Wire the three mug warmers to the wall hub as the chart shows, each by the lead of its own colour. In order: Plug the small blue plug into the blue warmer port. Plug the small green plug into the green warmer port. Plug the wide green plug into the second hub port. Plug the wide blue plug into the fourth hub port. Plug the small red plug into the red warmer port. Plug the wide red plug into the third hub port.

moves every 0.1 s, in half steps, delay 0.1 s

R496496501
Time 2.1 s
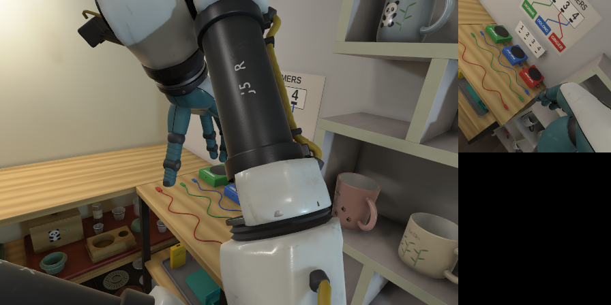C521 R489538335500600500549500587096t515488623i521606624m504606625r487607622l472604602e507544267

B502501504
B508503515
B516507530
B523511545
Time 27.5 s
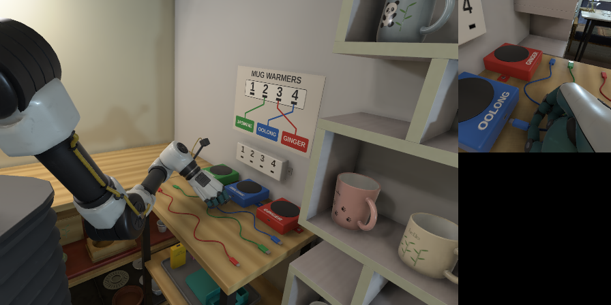C521 R502614434543585531565495424000t518538607i519550609m507546563r490544555l478542551e445583362

hold
hold
hold
hold
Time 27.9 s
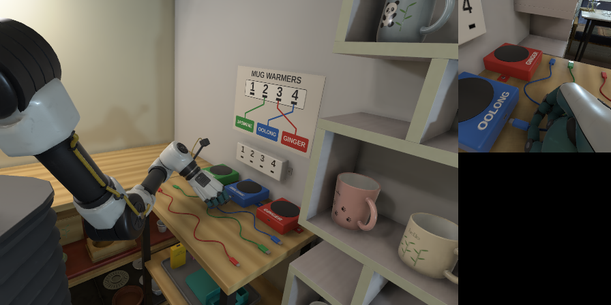C521 R502614434543585531565495424000t518538607i519550609m507546563r490544555l478542551e445583362

R500494500496502499500
R502494501493504496500
R503494503489506494500
R503494503489506494500
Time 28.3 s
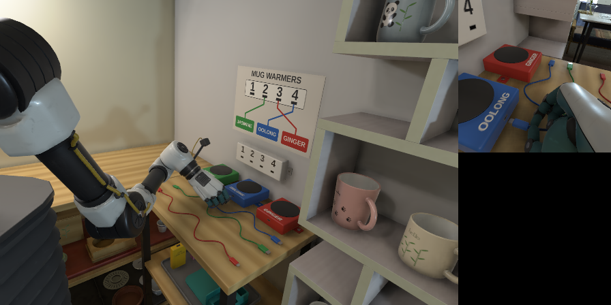C521 R502614434544585528564492424000t518538607i519550609m507546563r490544555l478542551e445582363

R505494504491504495500
R505496504495502496500
R504496501
R504494501
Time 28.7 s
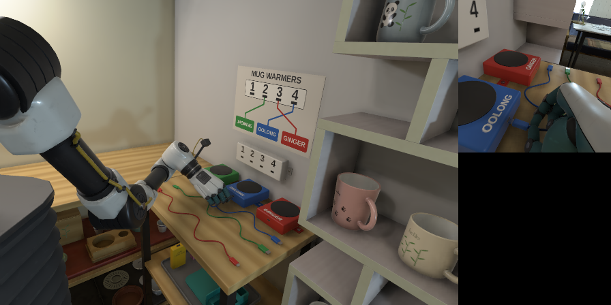C521 R503614435547585522561486422000t518538607i519550609m507546563r490544555l478542551e444580368

R504494501
R505494504t501511494
Rt501513493i502488491
R503496503500500500500t502515491i503486489
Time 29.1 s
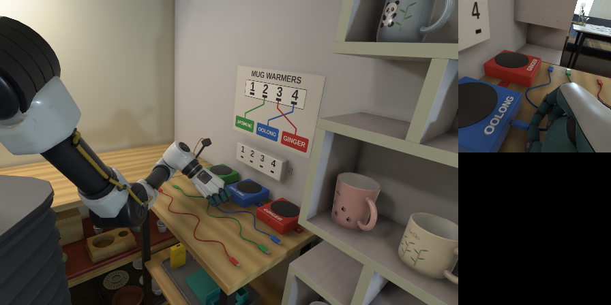C521 R504613435548585521561485422000t518538607i519550608m507546563r490544555l478542551e445579368

Rt502516490i503485488
Rt502518488i503484486
Rt503519487i504482485
R503494503
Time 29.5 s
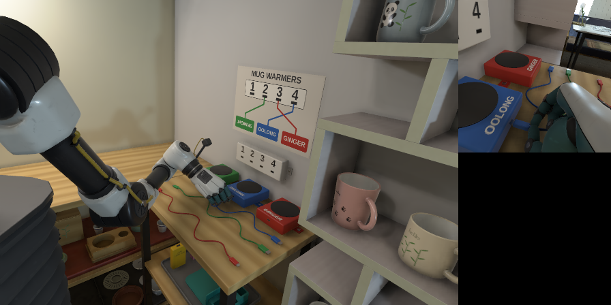C521 R504613436548585521561485422000t518538607i519550608m507546563r490544555l478542551e445579369

R504494506
R508494507
R510494508
R510494508
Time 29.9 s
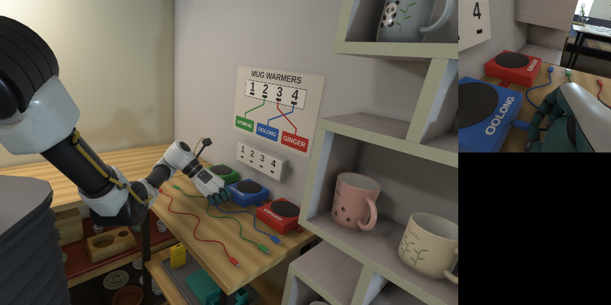C521 R504613436548585521561485422000t518538607i519550608m507546563r490544555l478542551e445579369

hold
hold
hold
R510498509
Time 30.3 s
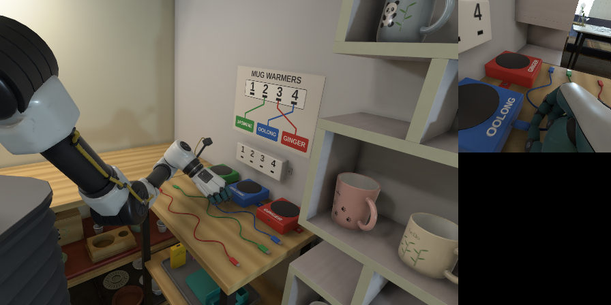C521 R505613436548585521561485422000t518538607i519550608m507546563r490544555l478542551e445579369

R511498510
R511496510
R510496509
hold
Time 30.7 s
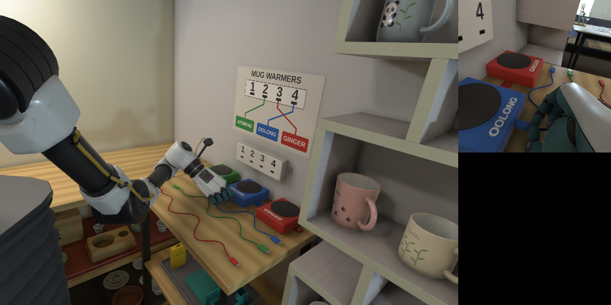C521 R505613436548585521561485422000t518538607i519550608m507546563r490544555l478542551e445578370

hold
hold
R506494506t502517489i503485488m500499501r499499501l500499501
R503496505t501508495i501496495m500499504r500498504l501498503
R499496502t500496500i499510499m500498508r500497508l501498506
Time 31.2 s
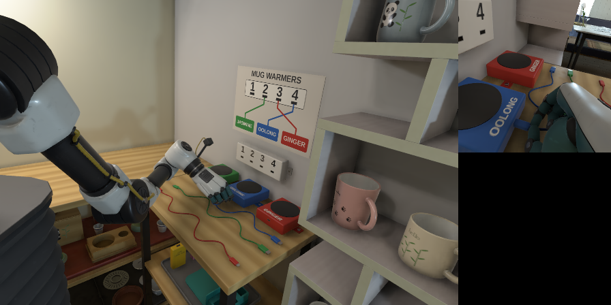C521 R505613437548585521561485422000t518538607i519550608m507545563r490543555l478542551e445578370

R496496501t500491500i498514500m499499509r500498505l501498507
R494496498t500488501i498514500
Rt501489501i499508501m500500504r500500502l500499504
R495496496t500496500i500502500m500500502l500500502
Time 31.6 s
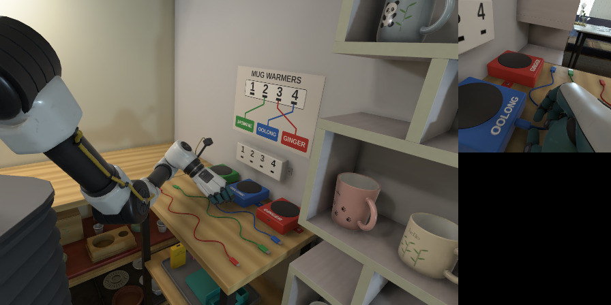C521 R505613437548585521561485422006t517532606i518563608m506543572r490540562l479539558e445578370

Rt500501500r500500502
Rr500500502
Rr500500502
hold
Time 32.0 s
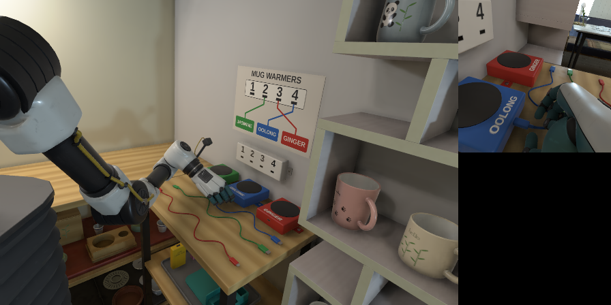C521 R504613437548585521561485422011t518528606i518565608m506543574r490540564l478539560e445579370

R496486494t500501499i500499499
R489470490t500503499i500496499m500500498r500500498l501500498
R481460487500496500500t500501500i500499500m500501500r500500501l501500500
R472460491499486502500t500502499i500497499m500500499r500500499l500500499
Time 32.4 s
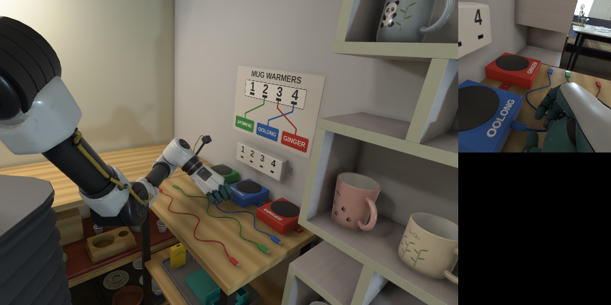C521 R503610436548585522561485423007t518531606i518563607m506543573r490540565l479539559e445579369

R469468498499476502500t500499501i500501501m500500502r500500501l500500501
R469480505499468502500m500500501
R471488511499464502500r500500501
R472492514499462504500t500499500
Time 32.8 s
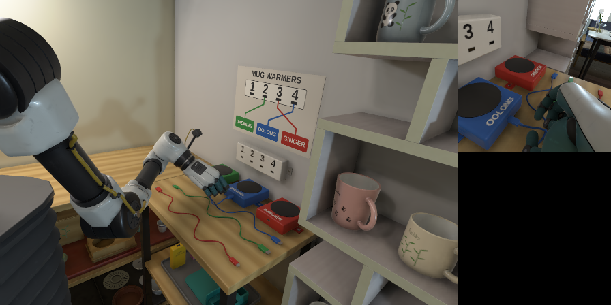C521 R497605436542586529574486435008t518530606i518564608m506543574r490540566l479539560e442583363

R472492514499462504500
R473492512501462503500
R473492512501460503500
R473492512499460504500
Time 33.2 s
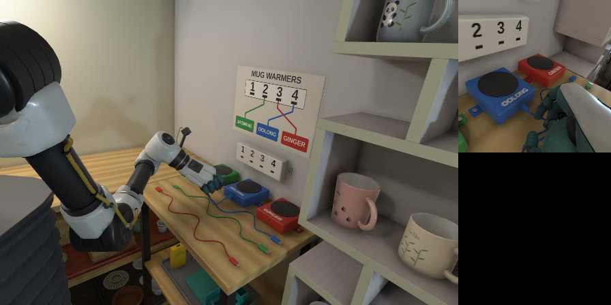C521 R491604440530587538589488457008t518530606i518564608m506544574r490540566l479539560e440586357

R472492514499462504500
R472492514501462504500
R472494514501462504500
R472492514501462503500
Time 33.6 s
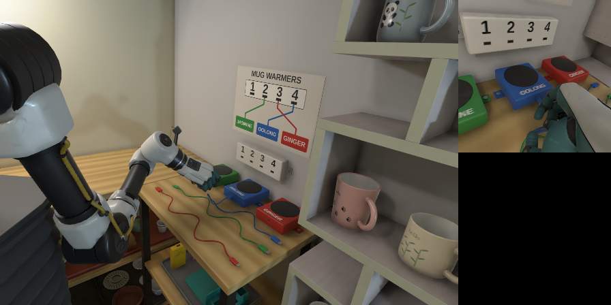C521 R486603443516588544598490483008t518530606i518564608m506544574r490540566l479539560e440587351

R472496514499462502500
R472500514499462504500
R472506514501462504500
R474508515501460504500
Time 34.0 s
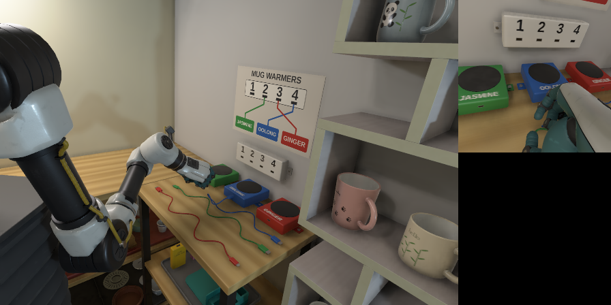C521 R480604446502589546599493510008t518530606i518564608m506544574r490540566l479539560e441588347

R474510515501460504500
R472508514501462504500
R472510514499462502500
R472510516499462504500
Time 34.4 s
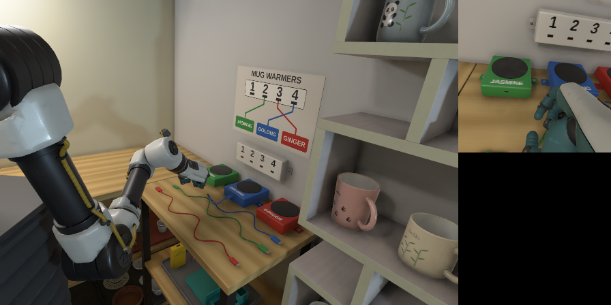C521 R474606450487588545593495536008t518530606i518564608m506544574r490540566l479539560e444589343

R473510517501462504500
R473508517501462504500
R474510515499462504500
R473508517499462504500
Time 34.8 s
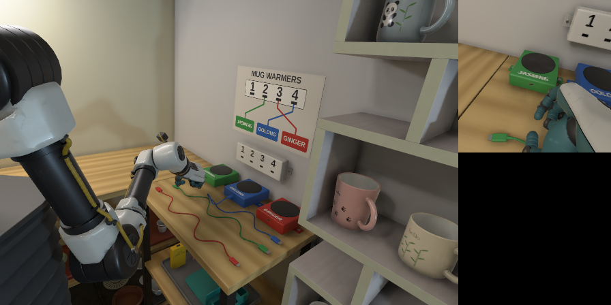C521 R469609453475588540582498557008t518530606i518564608m506544574r490540566l479539560e448588342

R474510515501466504500
R477508513501470503500
R482504509499478502500
R487500506499484502500
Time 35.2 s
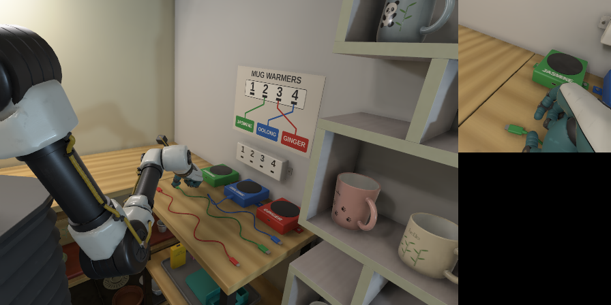C521 R463612456463588531564499577008t518530606i518564608m506544574r490540566l479539560e452587343

R493500502500490500500
hold
hold
hold
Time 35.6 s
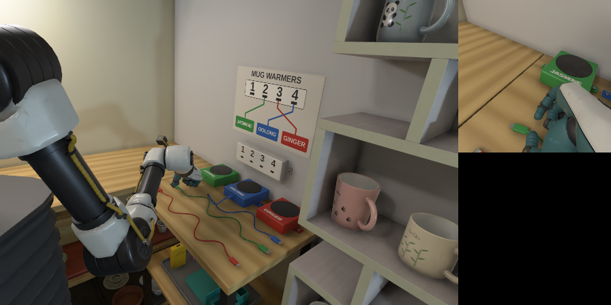C521 R462612457461588529560500580008t518530606i518564608m506544574r490540566l479539560e453586344

hold
R498506499
R497516501499500502500
R496522501
R496522501502498501500
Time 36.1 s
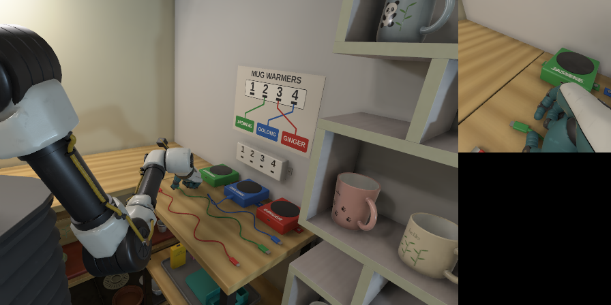C521 R462615457461587529560501580008t518530606i518564608m506544574r490540566l479539560e453586344

R496520499
R498516499
hold
hold
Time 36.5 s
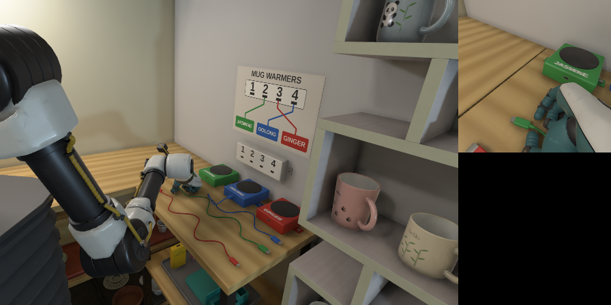C521 R462618457460587529559500581008t518530606i518564608m506544574r490540566l479539560e452587344

Rt499505500i500495500
hold
hold
Ri501495500
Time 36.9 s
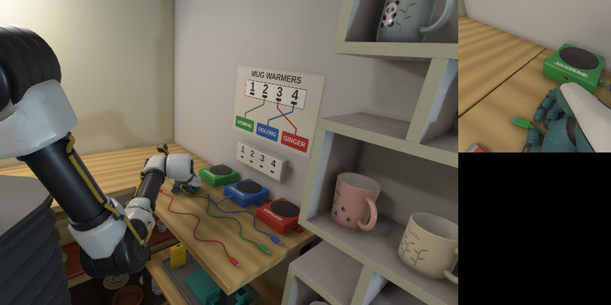C521 R462618457461587529559500581004t518533606i518561608m506544574r490540566l479539560e452587344

hold
Rt500501501i501496501
Rt499502501i500496501
Rt500503501i500496500
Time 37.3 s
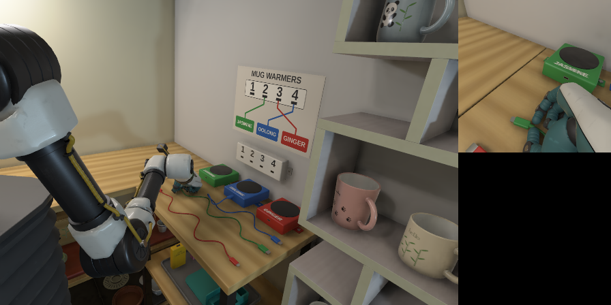C521 R462618457461587529559500581000t518535606i519555608m506544574r490540566l479539560e452587344

Rt499503500i500496499
Rt499503500i500497500
Rt499504500i500496499
hold
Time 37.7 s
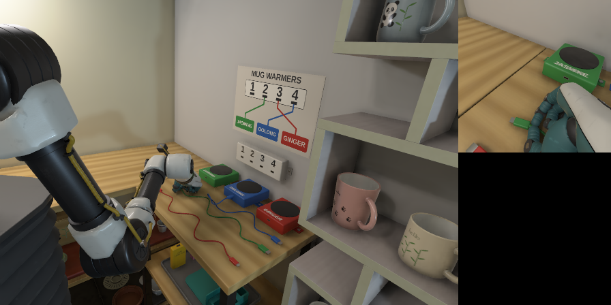C521 R462618457461587529559500581000t518537606i519552608m506544574r490540566l479539560e452587344

Rt500504500i501496499
Rt500503498i501497498
Rt501510494i502490493m500500498r500500498l500500498
Rt501516489i503485488m500500497r500500497l501500497
Rt502519488i504483487m500500497
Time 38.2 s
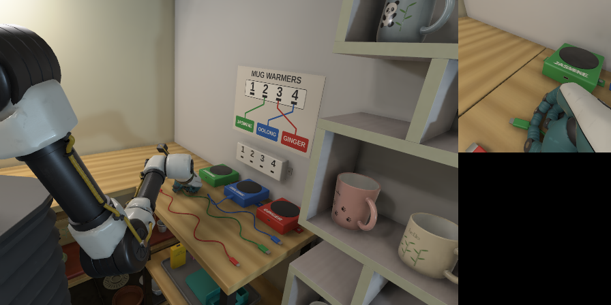C521 R462618457460587529559500581000t519538606i520551608m506544573r490540565l479539559e452587344

Rm500500497r500500497l501501497
Rm500500497r500500497
Ri504484488m500500497l500500498
Rm500500497r500500497l500500498
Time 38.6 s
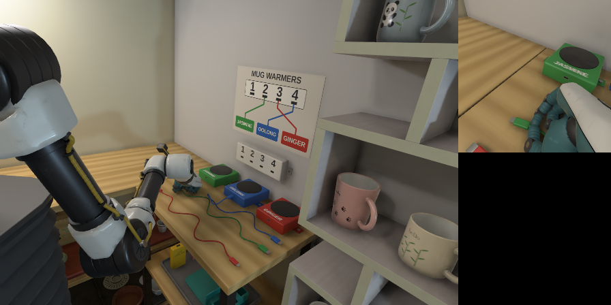C521 R462618457460587529559500581000t518539606i519550607m506544569r490540561l479540555e452587344

Rm500500497l500500498
Rm500500497r500501497l500501498
Rm500500497l500501498
R498494499m500500497l500501498
R498482499m500501498r499501498
R496468499500504500500l500501499
